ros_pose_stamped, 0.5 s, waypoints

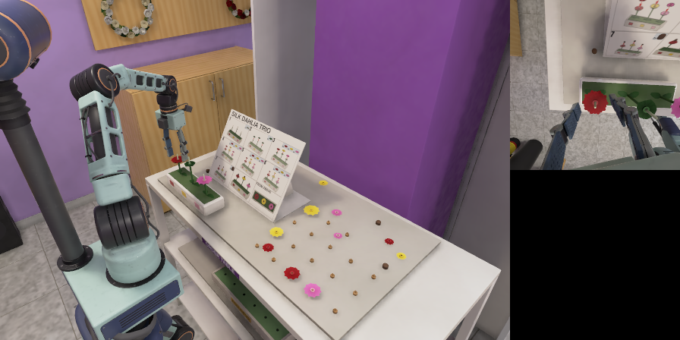R 405 421 159, 0 0 -100, 26 -96 0, 66. Base. Camera -136 -698 819, 55 65 -53, 75 -66 -4
pose: {position: {x: 0.4053, y: 0.4206, z: 0.1589}, orientation: {x: 0.991, y: 0.133, z: -0.002, w: 0.000}}
gripper: {position: 0.0662}
base: {forward: 0.0000, left: 0.0000, turn_left: 0.000}

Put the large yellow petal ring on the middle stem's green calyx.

pose: {position: {x: 0.4181, y: 0.3778, z: 0.2108}, orientation: {x: 0.990, y: 0.142, z: 0.003, w: 0.002}}
gripper: {position: 0.0702}
base: {forward: 0.0000, left: 0.0001, turn_left: 0.000}
